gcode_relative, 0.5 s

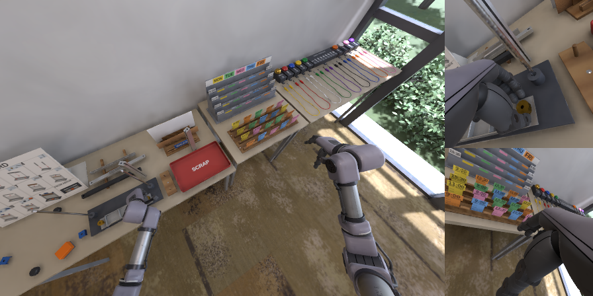R 500 -400 286, 0 0 -100, 100 0 0, 96, tips 15 -12 123, 26 105 124, 5 106 125, -16 106 122, -40 102 103. L 346 410 48, 0 -1 -100, -71 -70 1, 27, tips 15 -26 124, 22 -69 125, 5 -68 125, -12 -41 57, -27 -38 53. Base. Head 0 63. Camera 223 0 885, 45 0 -89, 0 -100 0

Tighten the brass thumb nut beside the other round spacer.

T2 G91 G1 X0.2 Y0.1 Z-0.6 A-0.2 B-0.2 C58.5 S21.0
T2 M100 (thumb) 0.0 -3.7 0.1
T2 M100 (index) 0.2 2.2 0.9
T2 M100 (middle) 0.0 3.2 0.1
T2 M100 (ring) 0.0 1.4 8.3
T2 M100 (little) 0.0 1.0 6.9
